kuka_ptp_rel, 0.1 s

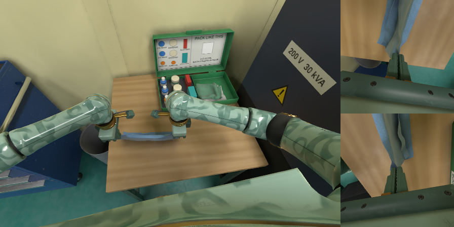R joints 42 25 -68 98 78 -111 17, 388 -102 99, 4 -1 -100, 99 -14 4, 2. L joints 52 32 -78 94 83 -95 -9, 424 144 99, 4 -3 -100, -99 13 -4, 2. Torso joints 442. Base. Head -11 56. Camera 105 -14 687, 55 -11 -83, -20 -98 0

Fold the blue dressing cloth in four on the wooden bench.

R: PTP_REL {A1 0.88, A2 -0.03, A3 0.24, A4 -0.01, A5 1.22, A6 -0.81, A7 0.28}
R: GRIP(4.2)
L: PTP_REL {A1 0.82, A2 -0.20, A3 0.24, A4 -0.44, A5 1.01, A6 -0.64, A7 -0.17}
L: GRIP(3.4)
